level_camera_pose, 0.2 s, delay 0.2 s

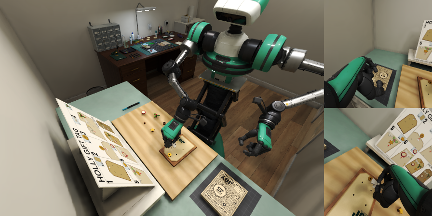R 47 613 411, -5 100 -3, -72 -6 -69, 0, tips 18 35 106, 19 54 109, 7 44 65, -10 42 58, -22 42 52. L 326 523 330, -65 76 -10, 8 20 98, 14, tips 17 -26 106, 17 -68 108, 7 -43 74, -10 -40 66, -21 -39 60. Base. Camera 1543, 0 67 74, 100 0 0
R512653353495600497428494431000t500500500i500500500m500500500r500500500l500500500 L582631332435576490508520598014t500500500i500500500m500500500r500500500l500500500 B500500500

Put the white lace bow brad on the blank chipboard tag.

R518655346495600496424494435000t500503498i501495497l501499501 L582631333435576490508520598014t500501501
